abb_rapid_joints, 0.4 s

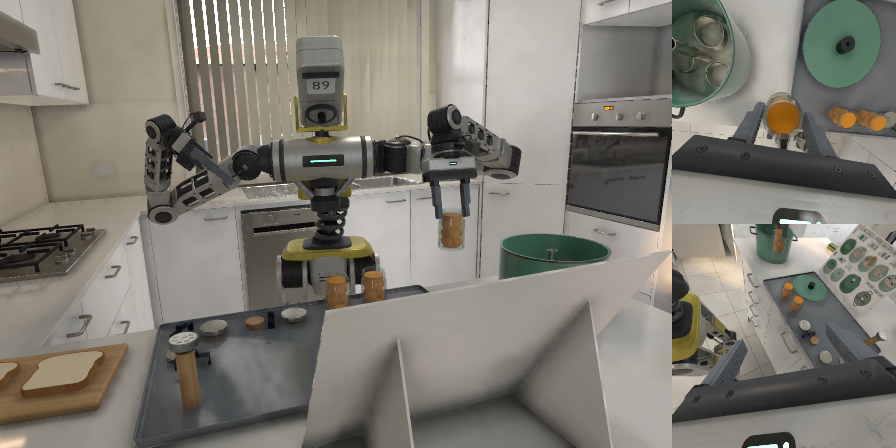R joints -9 62 59 135 -50 92 -47, 260 -256 309, 33 76 -56, 91 -11 40, 110. L joints 79 64 -56 119 -96 106 59, 415 283 215, 26 3 -97, 15 -99 1, 53. Torso joints 463. Base. Camera 1376 -3 430, -97 2 -23, 4 100 -4
T_ROB_R: MoveAbsJ [-8.7,61.9,59.1,134.8,-49.9,91.7,-47.0], vmax, fine, tool0;
T_ROB_R: g_MoveTo 110.0;
T_ROB_L: MoveAbsJ [79.2,63.8,-56.1,119.0,-95.8,105.9,59.5], vmax, fine, tool0;
T_ROB_L: g_MoveTo 53.1;
Set_torso [462.5];
Set_base [0.0,0.0,0.0];

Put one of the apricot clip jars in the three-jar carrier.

T_ROB_R: MoveAbsJ [-8.6,62.0,59.2,134.8,-49.8,91.7,-46.9], vmax, fine, tool0;
T_ROB_L: MoveAbsJ [82.9,69.4,-56.1,112.9,-96.1,109.9,64.3], vmax, fine, tool0;
T_ROB_L: g_MoveTo 43.1;
